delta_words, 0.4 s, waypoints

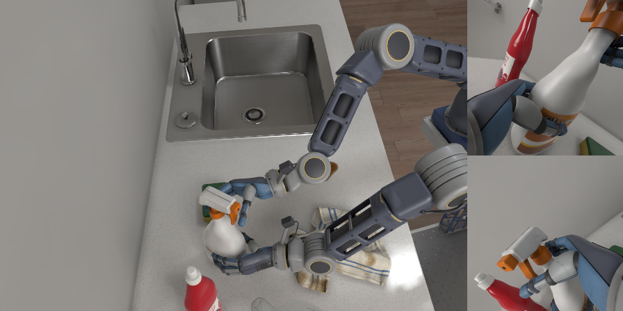R -87 770 505, -59 14 -80, -79 10 60, 81, tips 13 -8 104, 18 89 104, 3 84 105, -11 86 102. L -93 914 506, -73 20 65, 66 1 75, 66, tips 13 -1 105, 17 -80 106, 3 -80 105, -11 -79 102. Camera 2028, -7 75 65, 100 9 0

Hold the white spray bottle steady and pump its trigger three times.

R right 0 close 9t500505501i500491501m500494500r500492500 L right 0 tipaway 0 close 15t501476499i499514501m500507500r500505501
